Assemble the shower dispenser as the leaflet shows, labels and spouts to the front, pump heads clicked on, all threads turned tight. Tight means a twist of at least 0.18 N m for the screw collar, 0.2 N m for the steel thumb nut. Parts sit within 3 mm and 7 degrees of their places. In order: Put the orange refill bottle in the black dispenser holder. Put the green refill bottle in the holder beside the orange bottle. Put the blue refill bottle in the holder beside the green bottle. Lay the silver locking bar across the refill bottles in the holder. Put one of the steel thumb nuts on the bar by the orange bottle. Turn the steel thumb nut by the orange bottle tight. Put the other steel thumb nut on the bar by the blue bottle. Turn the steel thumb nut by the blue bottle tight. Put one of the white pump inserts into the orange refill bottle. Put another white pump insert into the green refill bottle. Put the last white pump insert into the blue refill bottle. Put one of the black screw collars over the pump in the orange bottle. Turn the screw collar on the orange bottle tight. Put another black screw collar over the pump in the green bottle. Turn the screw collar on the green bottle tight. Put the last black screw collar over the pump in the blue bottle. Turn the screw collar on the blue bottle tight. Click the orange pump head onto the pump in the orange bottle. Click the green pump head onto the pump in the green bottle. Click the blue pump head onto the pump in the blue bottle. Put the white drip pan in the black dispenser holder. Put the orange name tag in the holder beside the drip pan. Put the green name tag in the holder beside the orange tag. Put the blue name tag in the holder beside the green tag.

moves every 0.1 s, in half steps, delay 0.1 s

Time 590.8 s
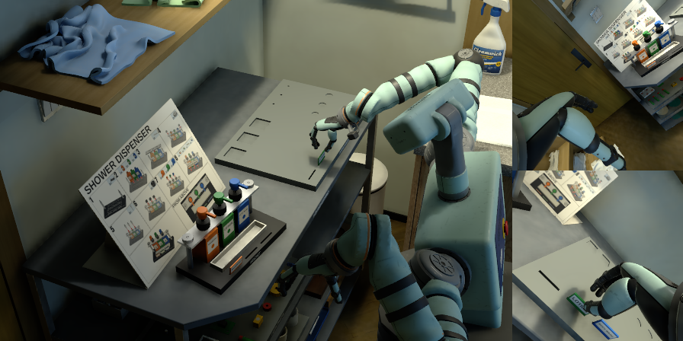C538 R538814680489599505411487543018t512524605i518555605m503555606e634752686 L519752484500600500596500471080t513510603i518411604m503410605e574756431

R501528499t500507500i500495500m500494500
R501524499i500494500m500494500
R501512499t500506500i500494500m500494500
Rt500506500i500494500m500494500
Rt500506500i500494500m500494500
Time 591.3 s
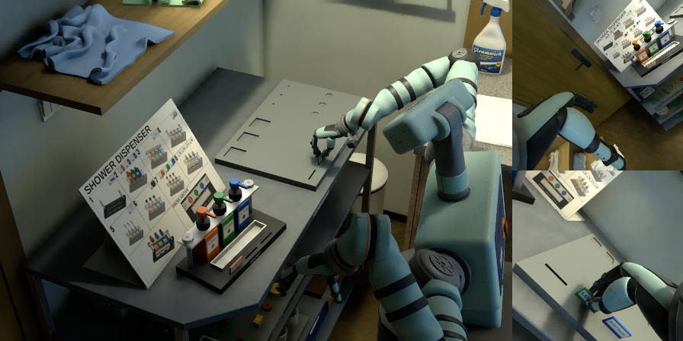C538 R538820680488599505411487543002t513532605i518547606m503547606e632752687 L518752484500600500596500471080t513510603i518411604m503410605e574756431

Rt501507497i499495498m500497498
R503494500t502520491i499487494m500493496
R501480501t504531482i498481489m501490493
R500464497t505533479i498479487m501488493e510508498
R493464483t505533480i497478488m501487493
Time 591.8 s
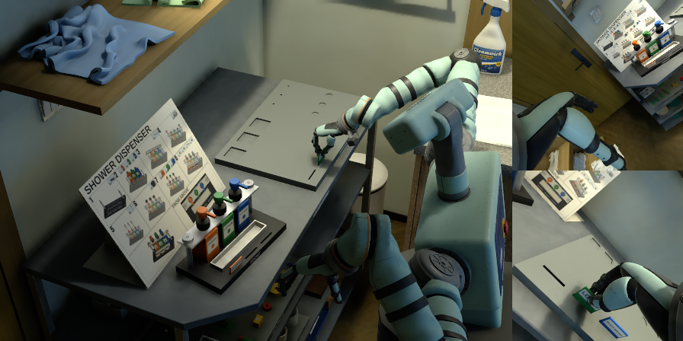C538 R538816680488599505411487543000t513536604i518545605m505545605e633753686 L518752484500600500596500471080t513510603i518411604m503410605e574756431

R486474468
R473484446497502500500i498478488
R461488424496504502500
R453490412497506503500
R451492405497506503500
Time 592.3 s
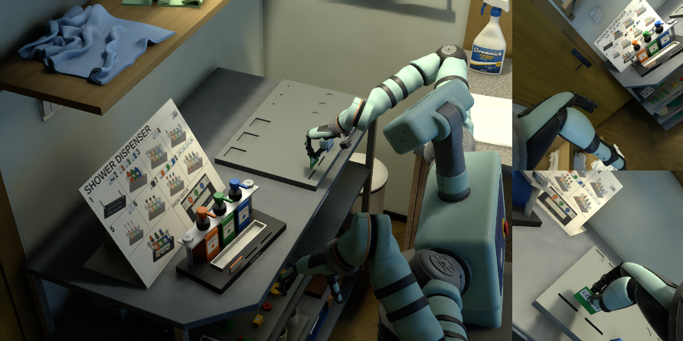C538 R530812664488599504412487546000t512535604i517545605m502544605e617748689 L518752484500600500596500471080t513510603i518411604m503410605e574756431

R449494401497504503500e370464486
R449494401497504503500
R451492402496506502500
R451492402496506502500
R451492402497504503500
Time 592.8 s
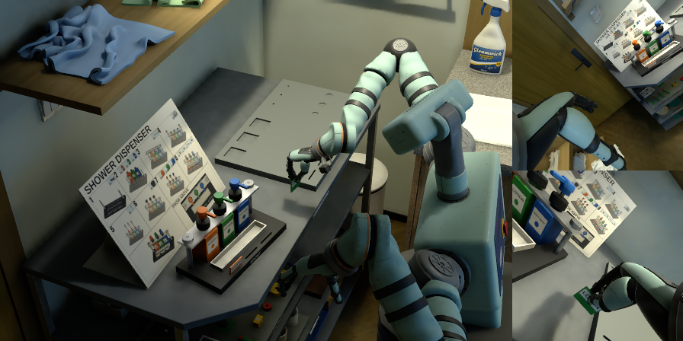C538 R517811639487599502415487551000t512535604i517545605m502544605e588741682 L518752484500600500596500471080t513510603i518411604m503410605e574756431

R451492405497504503500e395476425
R451492405496506502500
R451492402497506503500
R452494403496504504500
R451494405496504504500
